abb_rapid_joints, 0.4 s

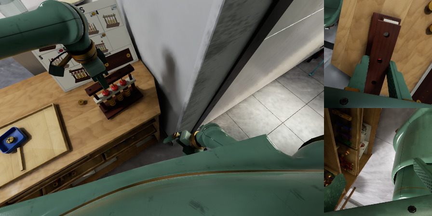R joints -15 29 -27 115 60 -69 85, 238 -107 676, 9 56 -82, -63 -61 -48, 110. L joints 94 30 -93 99 118 -103 37, 483 113 932, 0 -1 -100, 91 42 0, 29. Torso joints 308. Camera 139 -16 1323, 44 -11 -89, -25 -97 0
T_ROB_R: MoveAbsJ [-14.7,28.7,-27.1,115.4,60.2,-69.5,84.9], vmax, fine, tool0;
T_ROB_R: g_MoveTo 110.0;
T_ROB_L: MoveAbsJ [94.5,30.1,-93.4,99.5,118.0,-102.6,36.6], vmax, fine, tool0;
T_ROB_L: g_MoveTo 29.1;
Set_torso [308.1];

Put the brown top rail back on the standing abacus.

T_ROB_L: MoveAbsJ [93.3,29.9,-93.0,96.7,116.8,-102.2,33.9], vmax, fine, tool0;
T_ROB_L: g_MoveTo 19.2;
